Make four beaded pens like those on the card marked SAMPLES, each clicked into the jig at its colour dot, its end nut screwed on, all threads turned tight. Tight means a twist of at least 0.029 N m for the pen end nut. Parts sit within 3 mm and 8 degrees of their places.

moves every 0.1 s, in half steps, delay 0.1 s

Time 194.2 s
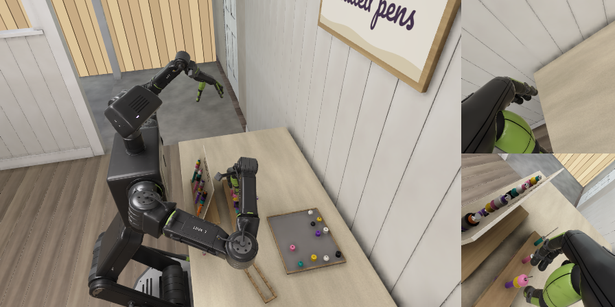C538 R500717471501600501465500594030t515524624i523569625m507569625r490541564l478540558e505689377 L472671579500600500405500470096t515512623i521394624m504394625r487393622l472396602e392671589

R566468474500518500500
R587480468500528500500r500499501l501499501
R595490465500536500500r500499501
R595498465500538500500
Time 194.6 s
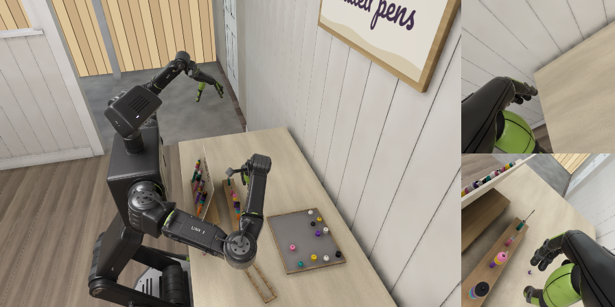C538 R516711466501600501480499598030t515524624i523569625m507569625r490541565l479540559e504685374 L472671579500600500405500470096t515512623i521394624m504394625r487393622l472396602e392671589

R593504465500538500500
R595510465500538498500
R593516465500538498500
R591520468500536500500
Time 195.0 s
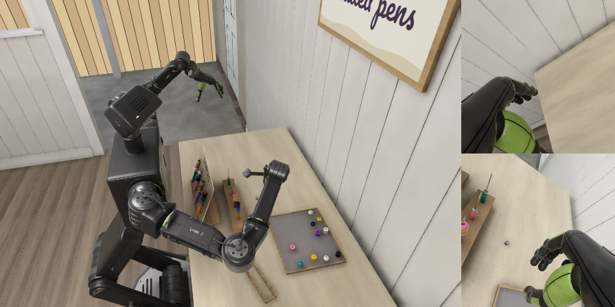C538 R537713459500600501509499600030t515524624i523569625m507569625r490540566l479539559e503684371 L472671579500600500405500470096t515512623i521394624m504394625r487393622l472396602e392671589

R591526468500536500500
R589532468500538498500
R585536468500538498500
R583540468500536498500
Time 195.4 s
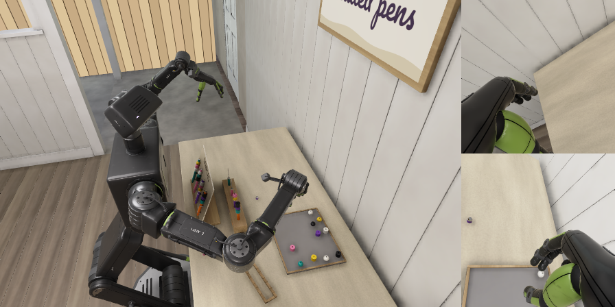C538 R557719453500600501536499593030t515524624i523569625m507569625r490540566l479539559e503685372 L472671579500600500405500470096t515512623i521394624m504394625r487393622l472396602e392671589

R583544468500538498500
R583548470500538498500
R581550471500538498500
R577554473500536498500
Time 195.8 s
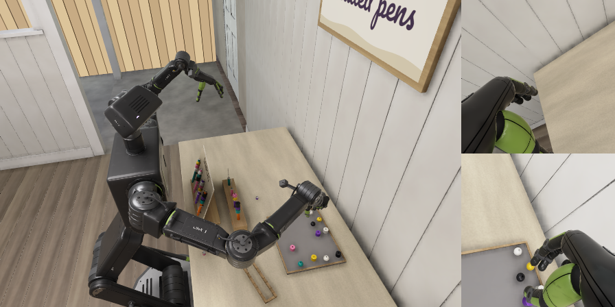C538 R576729447500600501561499579030t515524624i523569625m507569625r490540566l479539559e505688377 L472671579500600500405500470096t515512623i521394624m504394625r487393622l472396602e392671589

R566554476500528498500
R552552482500520498500
R533540488
R515528494500504498500
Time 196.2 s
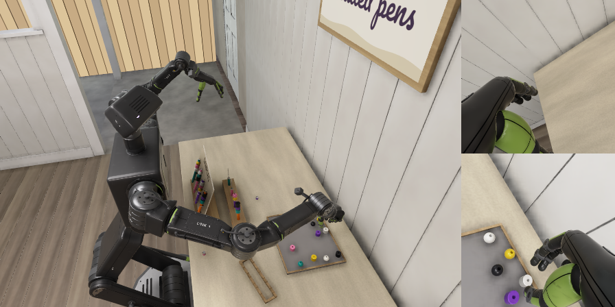C538 R589741442500600501575500566030t515524624i523569625m507569625r490540566l479539559e507691386 L472671579500600500405500470096t515512623i521394624m504394625r487393622l472396602e392671589

R504514498
hold
R498498498500500498500
hold
